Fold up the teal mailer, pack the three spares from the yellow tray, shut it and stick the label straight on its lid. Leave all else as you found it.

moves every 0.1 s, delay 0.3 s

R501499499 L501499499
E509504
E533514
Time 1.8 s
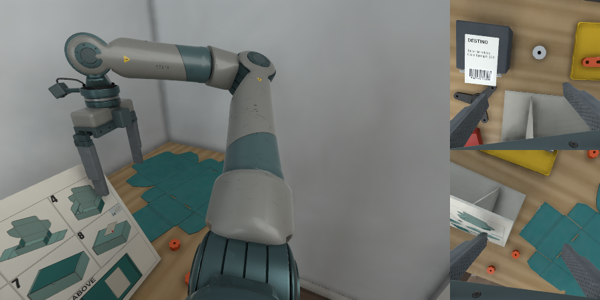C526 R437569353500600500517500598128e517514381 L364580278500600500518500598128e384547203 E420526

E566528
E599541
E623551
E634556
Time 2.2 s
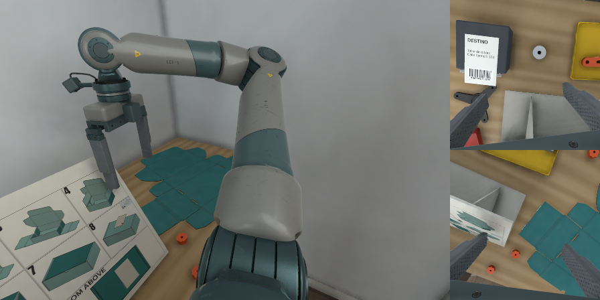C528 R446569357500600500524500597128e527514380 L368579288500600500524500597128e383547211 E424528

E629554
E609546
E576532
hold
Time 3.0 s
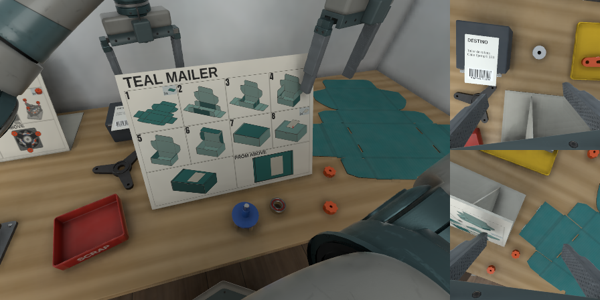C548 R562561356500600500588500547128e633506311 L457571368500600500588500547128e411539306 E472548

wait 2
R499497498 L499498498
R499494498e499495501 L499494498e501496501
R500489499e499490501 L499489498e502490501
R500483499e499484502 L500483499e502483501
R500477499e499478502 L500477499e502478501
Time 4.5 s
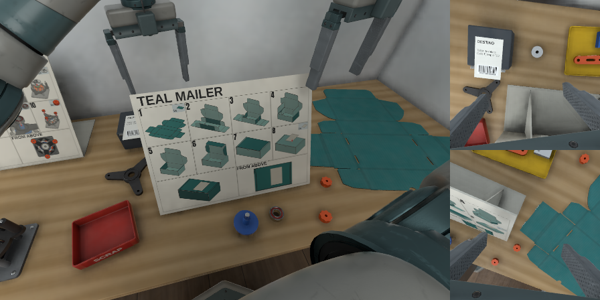C548 R562559356500600500589500546128e633505310 L458570368500600500589500546128e411537307 E472548

R500473498e499474502 L500473498e502475501
R499472498e499473502 L500472499e502473501
R499471498e499472501 L500471499e502472501
R499473498e499473501 L499472498e502473501
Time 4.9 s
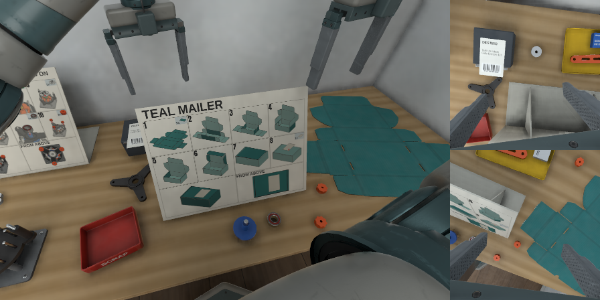C548 R562559356500600500589500546128e633504310 L458570368500600500589500546128e411536306 E472548

R500472498e499473501 L499472498e502474501
R500472499e499473502 L499472498e502474501
R500472499e499473502 L500473498e502473501
R500472498e499473502 L500472498e502472501
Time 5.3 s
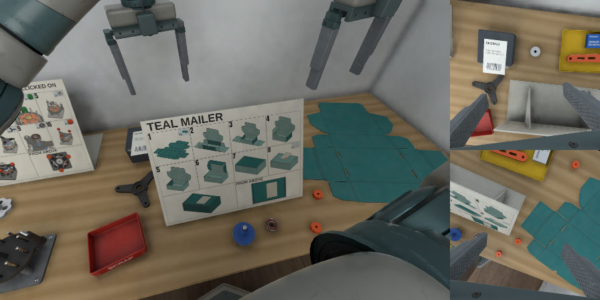C548 R562559356500600500589500546128e633504310 L458570368500600500589500546128e411536306 E472548

R499472498e499472501 L500472498e502472501
R499472498e499472501 L499471498e502473501
R499472498e499473502 L499472498e502474501
R500472498e499473502 L499472498e502473501
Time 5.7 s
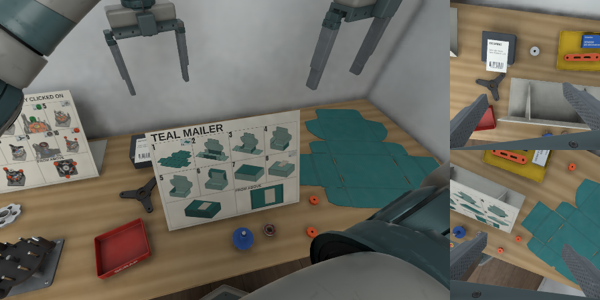C548 R562559356500600500589500546128e633505310 L458570368500600500589500546128e411538306 E472548

R500473499e500474502 L500474499e502473501
R500477499e500475503 L500477499e501476501
R499482498e500481503 L500483498e501482501
R499489498e499488502 L500489498
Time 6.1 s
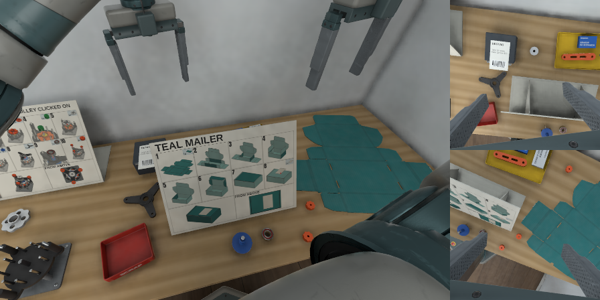C548 R562559356500600500589500546128e633505310 L458570368500600500589500546128e411538306 E472548

hold
hold
hold
hold
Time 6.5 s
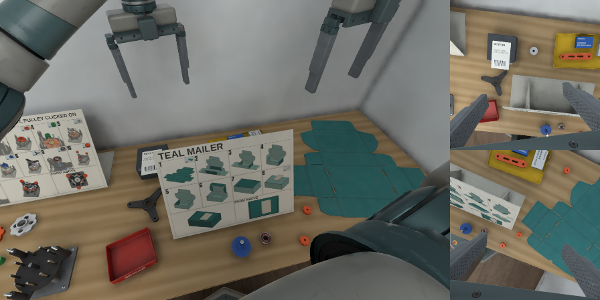C548 R562561356500600500589500546128e633506310 L458572368500600500589500546128e411539306 E472548

L476502485501507501497e472492489
L452507473501513503494e443481473
L432512462501518504500e424472460
L426514458500519503497e425466452
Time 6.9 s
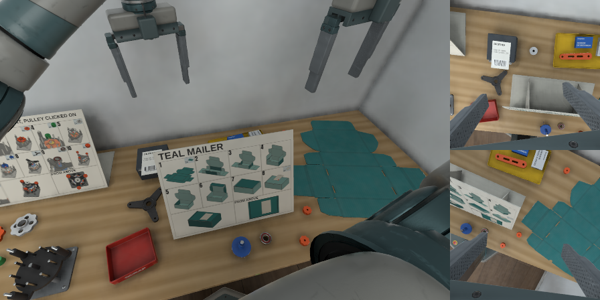C548 R562561356500600500589500546128e633506310 L457572367499600500589501545125e409538305 E472548

L426514457499520503500e433466449
L428513457499520503497e439480449
L429513458499520504500e444496451
R501499499 L429514458499520504497e447510452
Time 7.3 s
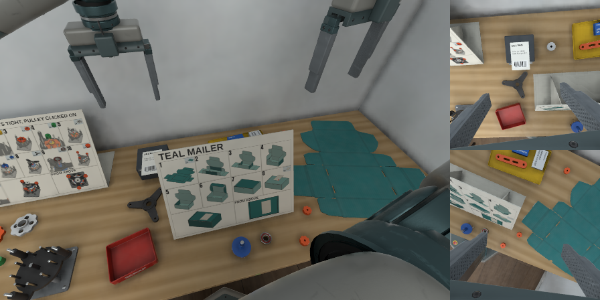C548 R562561356500600500589500546128e633506310 L437576357495600502596504527119e390531295 E472548

L428514459499520504500e450514450
L427514459499520504497e454514448
L428513459500520504500e457515445
L432512461500519504500e463515447
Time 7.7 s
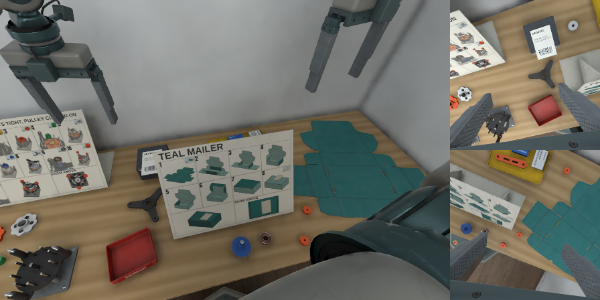C548 R563561356500600500589501546128e633506310 L410581342491600504600509501113e364528273 E472548

L453508472500513503500e475510461
L475504485
hold
hold
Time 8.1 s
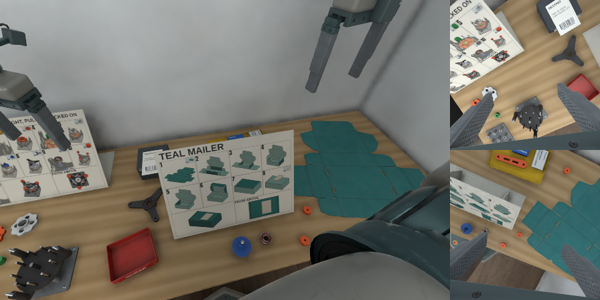C548 R563561356500600500589500546128e634506310 L389585331488599506597513481110e353532259 E472548

hold
L500499498
hold
hold
